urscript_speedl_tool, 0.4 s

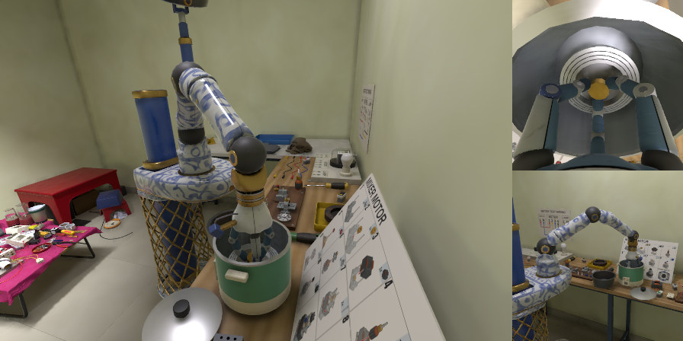R -24 372 441, -1 100 1, -16 -1 99, 26, tips 0 -20 146, 20 10 146, -17 11 146. Base. Camera 467, -2 33 94, 100 5 0

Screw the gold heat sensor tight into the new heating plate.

speedl(in_tool([0.000, 0.000, 0.022, 0.00, 0.00, 0.00]), a=5)
rq_move(237)
set_thumb([0.000, 0.000, 0.000])
set_index([0.000, 0.000, 0.000])
set_middle([0.000, 0.000, 0.000])
set_base([0.000, 0.000, 0.000])
